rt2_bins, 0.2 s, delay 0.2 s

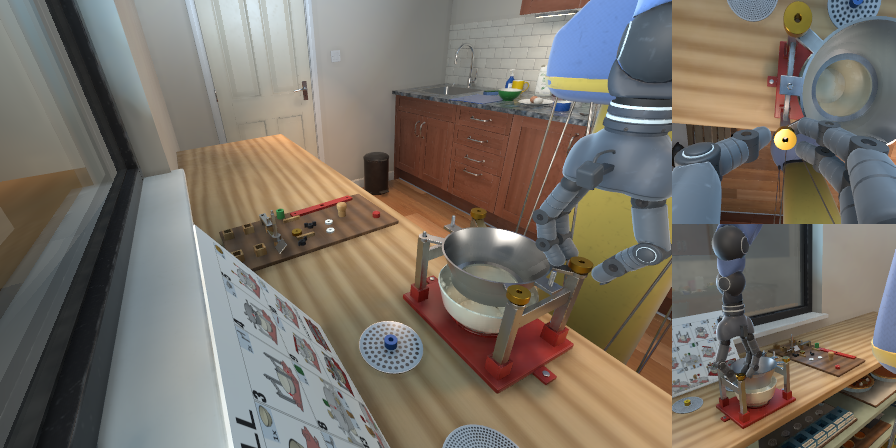R 563 133 175, 0 0 -100, -10 -100 0, 29, tips 0 -27 176, 15 25 178, -15 25 178. Base. Camera 1030 261 455, -44 -75 -49, -84 54 -6

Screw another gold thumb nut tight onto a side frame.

0 127 127 128 127 129 205 206 128 128 128 128 128 128 128 128 128 128 128 128
